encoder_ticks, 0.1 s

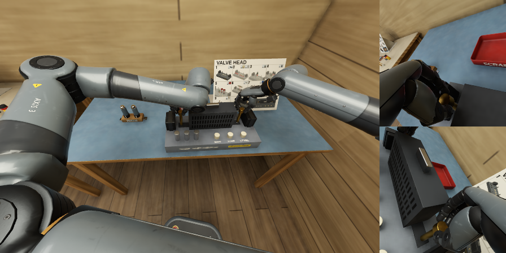R joints 70 68 -66 101 95 -51 -8, 631 -148 954, 1 -1 -100, 59 81 0, 16, tips 16 32 123, 25 64 124, 6 65 124, -14 42 56. L joints 88 54 -87 115 70 -105 141, 561 141 952, 1 0 -100, -43 -90 0, 16, tips 17 -30 123, 25 -65 125, 6 -61 123, -14 -43 56. Torso joints 605. Camera 127 14 1357, 65 12 -75, 19 -98 0
2845,2818,1299,3201,3126,1466,1960,16,16,32,123,25,64,124,6,65,124,-14,42,56,3049,2667,1063,3353,2844,854,3655,16,17,-30,123,25,-65,125,6,-61,123,-14,-43,56,605

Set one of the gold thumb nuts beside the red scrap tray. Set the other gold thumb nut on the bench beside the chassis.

2847,2819,1302,3200,3130,1463,1959,1,18,50,117,24,55,121,6,55,120,-13,42,57,3050,2667,1065,3352,2847,852,3654,1,19,-38,121,24,-59,123,6,-60,122,-13,-43,56,605
